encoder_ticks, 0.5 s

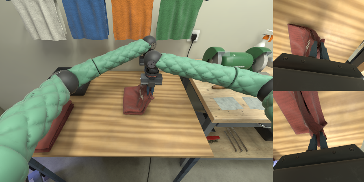R joints 76 38 -79 115 80 -96 74, 683 -76 944, 0 0 -100, 1 -100 0, 11. L joints 75 13 -72 76 71 -99 59, 888 -73 944, 0 0 -100, 1 -100 0, 10. Torso joints 666. Base. Head 0 41. Camera 150 0 1432, 75 0 -66, 0 -100 0
2909,2480,1146,3352,2957,955,2895,11,2899,2198,1230,2912,2859,916,2721,10,666,0,0,2048,2049,2515

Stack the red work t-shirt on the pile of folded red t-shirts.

2909,2479,1146,3351,2957,955,2896,6,2899,2199,1230,2912,2858,916,2722,5,666,0,0,2048,2051,2516
